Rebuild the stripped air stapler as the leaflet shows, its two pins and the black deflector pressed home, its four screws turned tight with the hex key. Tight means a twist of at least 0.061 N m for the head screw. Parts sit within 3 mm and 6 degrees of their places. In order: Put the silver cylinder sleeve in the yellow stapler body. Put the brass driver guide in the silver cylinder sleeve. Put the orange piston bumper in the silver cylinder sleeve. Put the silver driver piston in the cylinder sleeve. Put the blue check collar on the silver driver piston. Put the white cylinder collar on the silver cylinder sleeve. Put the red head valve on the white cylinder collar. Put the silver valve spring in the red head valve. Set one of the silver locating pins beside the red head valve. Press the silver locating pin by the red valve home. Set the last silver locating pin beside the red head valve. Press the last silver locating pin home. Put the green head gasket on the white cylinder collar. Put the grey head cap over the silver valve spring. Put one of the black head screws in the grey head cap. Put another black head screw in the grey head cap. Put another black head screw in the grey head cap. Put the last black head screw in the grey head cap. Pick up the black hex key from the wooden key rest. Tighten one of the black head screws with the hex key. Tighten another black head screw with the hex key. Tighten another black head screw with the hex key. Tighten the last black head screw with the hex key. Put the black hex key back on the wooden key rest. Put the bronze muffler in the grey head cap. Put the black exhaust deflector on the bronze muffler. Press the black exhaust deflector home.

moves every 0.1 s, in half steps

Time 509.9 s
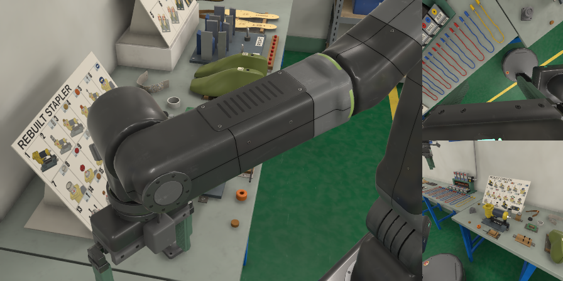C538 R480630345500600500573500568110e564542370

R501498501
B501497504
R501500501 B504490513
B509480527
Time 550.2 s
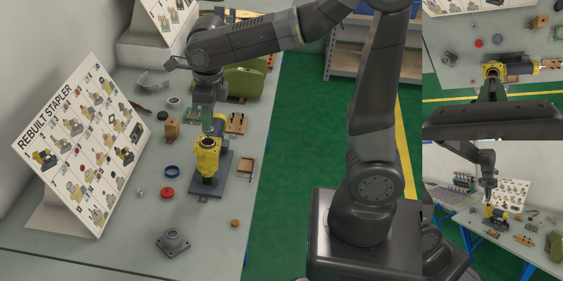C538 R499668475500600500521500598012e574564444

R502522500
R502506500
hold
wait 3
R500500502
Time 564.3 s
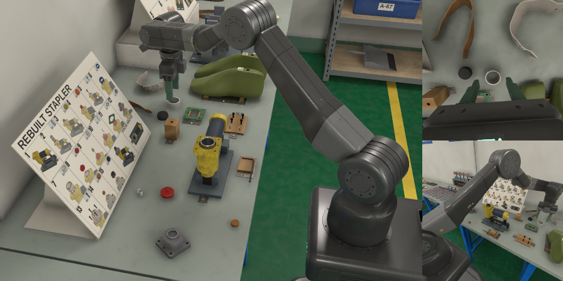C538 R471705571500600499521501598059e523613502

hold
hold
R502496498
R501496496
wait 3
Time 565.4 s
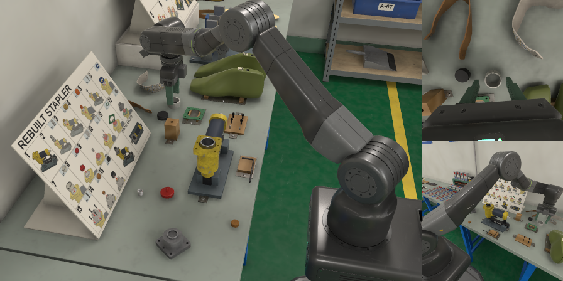C538 R471711571500600499521501598059e522615503

R502516498
hold
hold
R502496498502500502477
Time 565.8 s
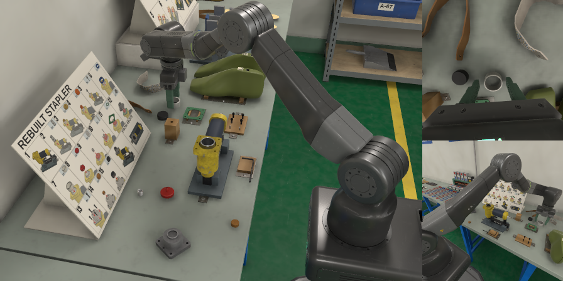C538 R471713571500600499521501598059e522616503

hold
R502498498500500500500
hold
hold
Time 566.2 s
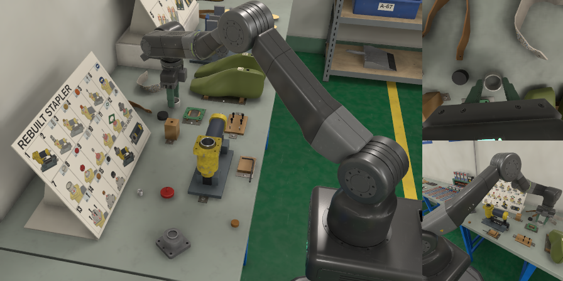C538 R471713571500600500521500598045e522615503

hold
hold
hold
R501474496
R503448487
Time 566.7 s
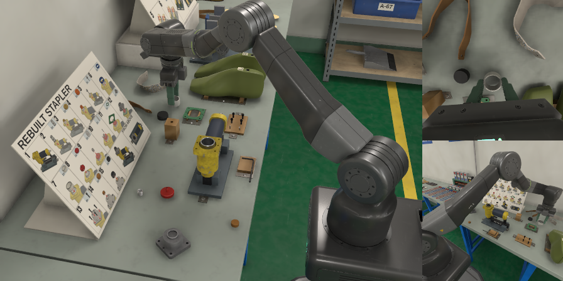C538 R471709570500600500521500598041e522614503

R511430465
R518426443
R523428427
R525438417
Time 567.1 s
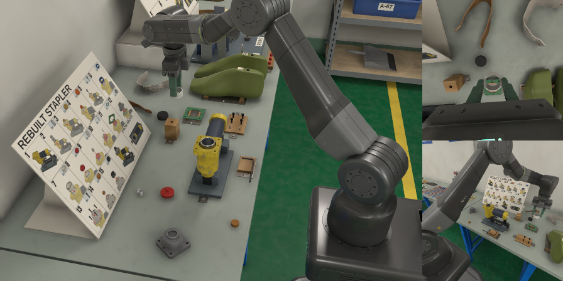C538 R474696560500600500521500598041e528600493

R526446411
R527450408
R529452408
R529456406
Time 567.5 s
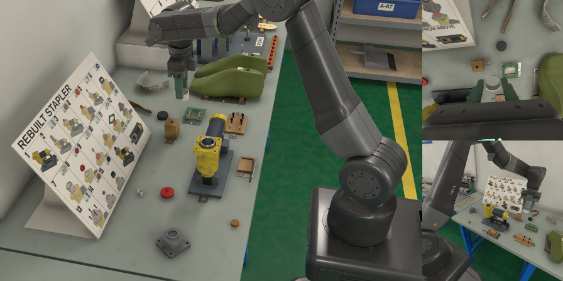C538 R481684537500600500521500598041e537585479

R528460404
R530462403
R530464401
R530468401
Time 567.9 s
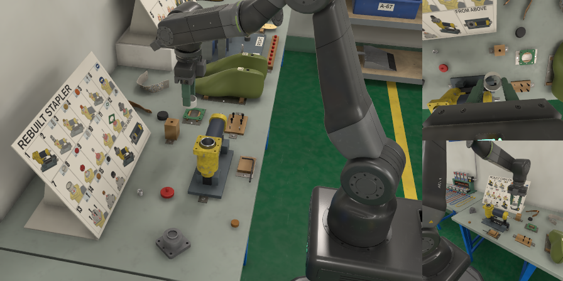C538 R486677519500600500521500598041e548574465

R530470401
R530474401
R532476401
R531480399
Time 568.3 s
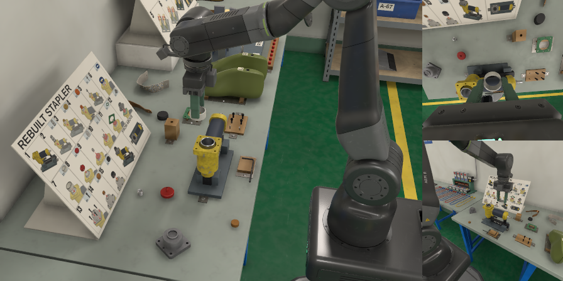C538 R494671494500600501521500598041e561567453

R530486401
R529496408
R522508430
R513518456
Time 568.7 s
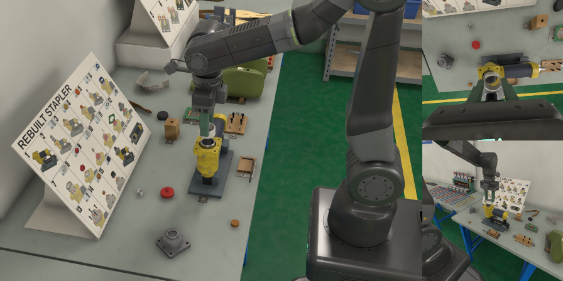C538 R499671476500600501521500598041e572564445

R506514480
hold
R502500500
hold
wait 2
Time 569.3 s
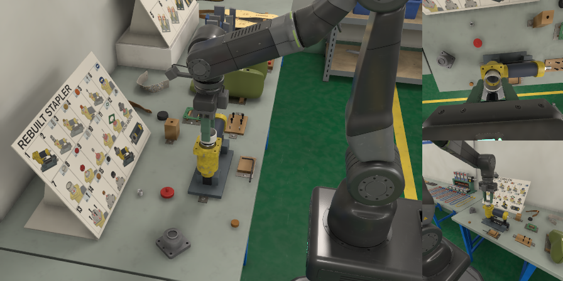C538 R500672475500600500521500598041e572564445

R498500500
R498502502
hold
hold
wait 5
